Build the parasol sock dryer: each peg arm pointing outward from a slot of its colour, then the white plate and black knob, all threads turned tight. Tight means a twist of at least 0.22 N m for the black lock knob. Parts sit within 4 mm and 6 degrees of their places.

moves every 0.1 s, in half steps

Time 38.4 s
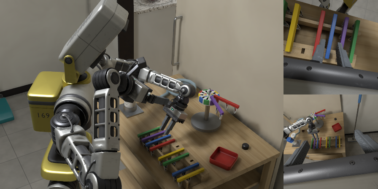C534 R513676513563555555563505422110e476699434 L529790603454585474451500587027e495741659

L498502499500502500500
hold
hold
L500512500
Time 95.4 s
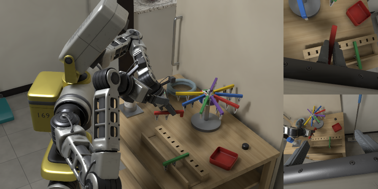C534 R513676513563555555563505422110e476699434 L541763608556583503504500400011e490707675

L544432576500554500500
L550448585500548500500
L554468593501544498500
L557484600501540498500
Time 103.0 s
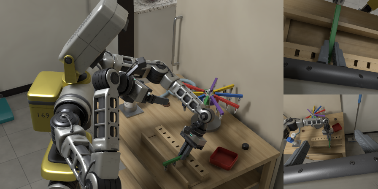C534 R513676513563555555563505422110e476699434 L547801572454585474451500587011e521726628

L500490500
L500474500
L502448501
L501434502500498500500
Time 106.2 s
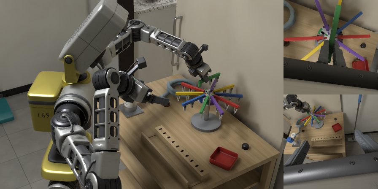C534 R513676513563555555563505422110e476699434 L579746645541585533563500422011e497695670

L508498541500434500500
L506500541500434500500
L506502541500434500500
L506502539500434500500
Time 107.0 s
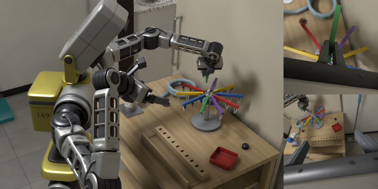C534 R513676513563555555563505422110e476699434 L581749662494585553600501510011e514696652

L503546519501462498500
L501554511501480498500
L500548506
L501536502500498500500
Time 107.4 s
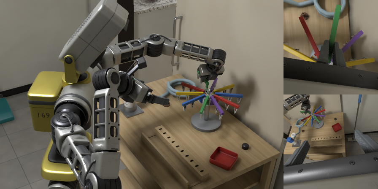C534 R513676513563555555563505422110e476699434 L582759664487585551597500524011e518702647

L500520500
hold
hold
hold
hold
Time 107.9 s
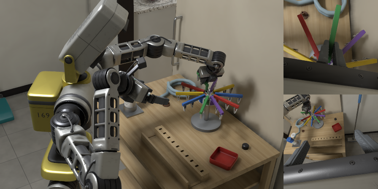C534 R513676513563555555563505422110e476699434 L582761664487585551597500524011e518703646

L502504501
L502508501
L500512500
L500512500
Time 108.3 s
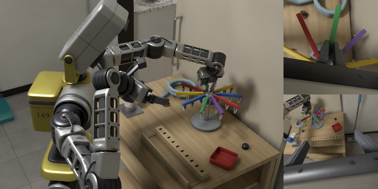C534 R513676513563555555563505422110e476699434 L582762664487585551597500524011e518704646

L500512500
L500510500
L500510500
L500512500
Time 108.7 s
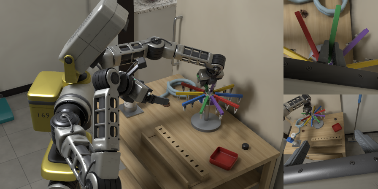C534 R513676513563555555563505422110e476699434 L582765664487585551597500524011e518705645

L500512500
L500510500
L500510500
L500508500
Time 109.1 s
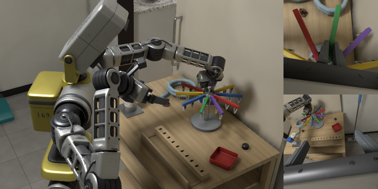C534 R513676513563555555563505422110e476699434 L582767664487585551597500524011e519707645

L500506500
L502506501
hold
hold
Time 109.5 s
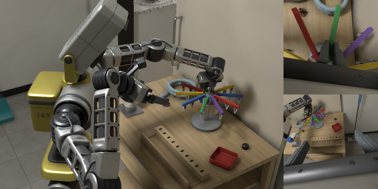C534 R513676513563555555563505422110e476699434 L582768664487585551597500524011e519707645

L501502498500500500510
hold
L500500500
L499490502
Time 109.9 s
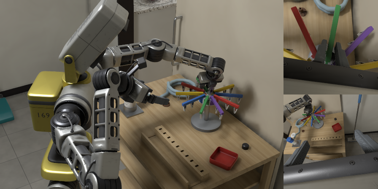C534 R513676513563555555563505422110e476699434 L582768664487585551597500524021e519707644

L499476502500500500524
L497458503
L490438506
L472442522500496500500
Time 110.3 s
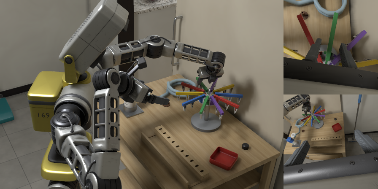C534 R513676513563555555563505422110e476699434 L581760665487585551597500524045e517703647

L446464542502490501500
L423486558502486501500
L410496567502484501500
L403506572502484501500e426494576
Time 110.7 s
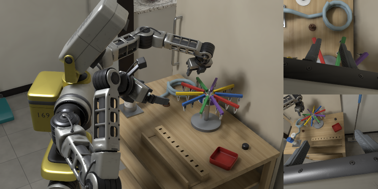C534 R513676513563555555563505422110e476699434 L565755676483584551595500533045e505700663

L403516572502484501500
L405532570499482502500
L410544569501482502500
L415556565501484502500
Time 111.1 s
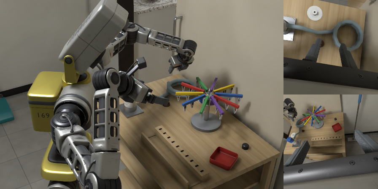C534 R513676513563555555563505422110e476699434 L545761691476584549590500544045e488701676

L418566559502484501500
L421574556502484501500
L426578555501484502500
L426578555501486502500
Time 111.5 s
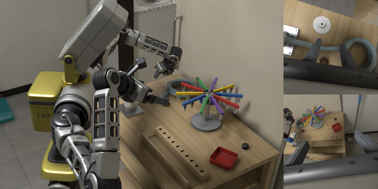C534 R513676513563555555563505422110e476699434 L527777703469583547584500555045e477705681

L426578555502486501500
L429574552500486500500
L436566547500486500500
L452550535500490500500
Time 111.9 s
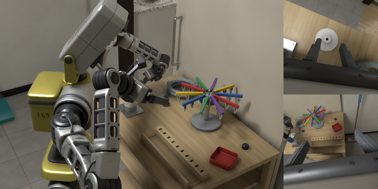C534 R513676513563555555563505422110e476699434 L511793715464582544577500563045e472708682

L469534523502494501500
L484518512
L495506505
hold
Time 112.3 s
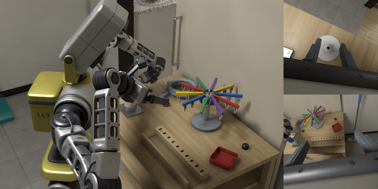C534 R513676513563555555563505422110e476699434 L507798718462582544575500566045e472708682

hold
L501502498
L501512498
L500524500498500499500
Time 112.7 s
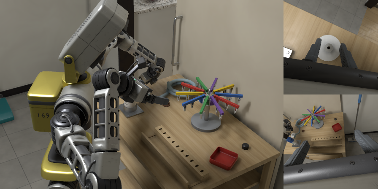C534 R513676513563555555563505422110e476699434 L507800718463582544576500566045e472709682

L500538500498498499500
L498546499e534514488
L501538498
L502524501500500500460
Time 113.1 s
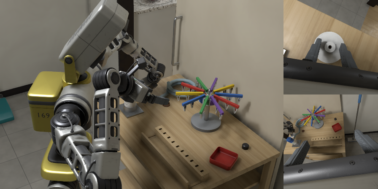C534 R513676513563555555563505422110e476699434 L507808718462582543575500566045e478711680

L500512500500500500460
L500504500500500500463
hold
L500498500
L500488500
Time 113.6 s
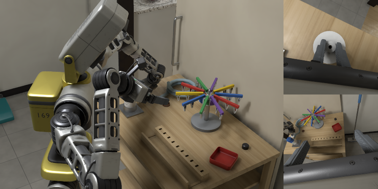C534 R513676513563555555563505422110e476699434 L507808718462582543575500566025e479712680

L500472500500502500500
L508448494500506500500
L521430483500512500500
L540424465500524500500
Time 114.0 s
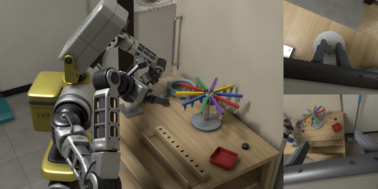C534 R513676513563555555563505422110e476699434 L510796715466582545579500561025e473708682

L559426449500534500500
L571426442500540500500
L574426439500542500500
L574428439500542500500
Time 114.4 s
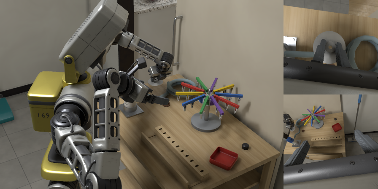C534 R513676513563555555563505422110e476699434 L525780702481582553594500534025e470706683

L574428439500542500500
L574428437500544500500
L574428437500544500500
L575430435500544500500
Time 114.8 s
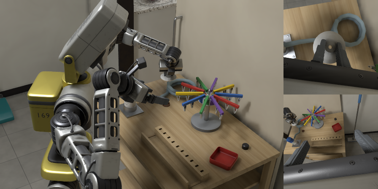C534 R513676513563555555563505422110e476699434 L542764689499582557600500502025e475704682

L578436431500544500500e539482483
L581446426500546500500e547480479
L586456423500550500500e550478476
L589470422500552500500e550484474
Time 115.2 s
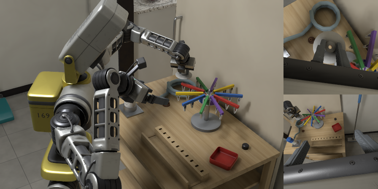C534 R513677513563555555563505422110e476699434 L560753673519582553594500466025e485700678

L592480418500552500500
L590494416500554500500
L586502417501552498500
L574506428499544498500
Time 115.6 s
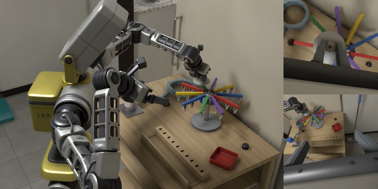C534 R513676513563555555563505422110e476699434 L580752655538582542574500433025e496698671

L560510443498536499500
L539514463500524500500
L520518480501512498500
L506512493
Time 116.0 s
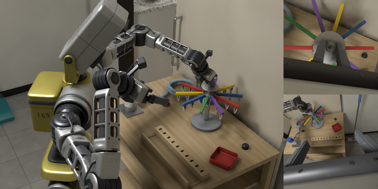C534 R513676513563555555563505422110e476699434 L587755648544582536563500422025e502699666

hold
L500500500
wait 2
L499504502499500502500
L499506502
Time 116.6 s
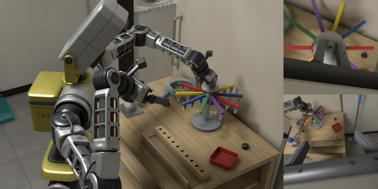C534 R513676513563555555563505422110e476699434 L587755648544582536563500422025e502699666

L499508502
L498510499
L498512499
L500512500
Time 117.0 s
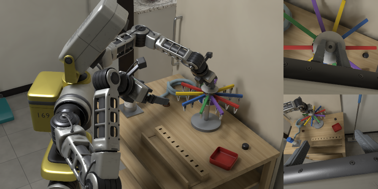C534 R513676513563555555563505422110e476699434 L587757648544582536563500422025e502700666

L500510500
L500510500
L500510500
L500510500
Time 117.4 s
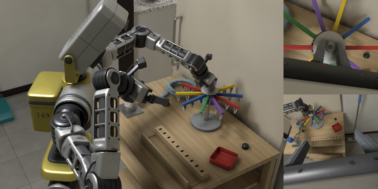C534 R513676513563555555563505422110e476699434 L587759648544582536563500422025e502701666

L500512500
L500512500
L499510502
L499508502
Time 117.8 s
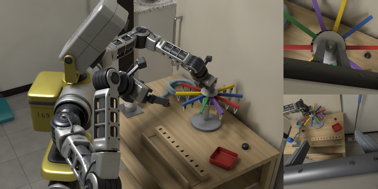C534 R513676513563555555563505422110e476699434 L587762648544582536563500422025e503702666

L500506500
hold
hold
L500502500500502500511
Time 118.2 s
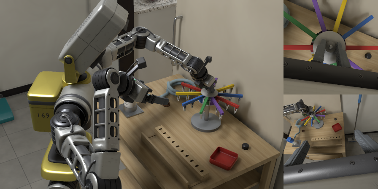C534 R513676513563555555563505422110e476699434 L587762648544582536563500422025e503702666

hold
hold
hold
L500496500
L500488500e498488501
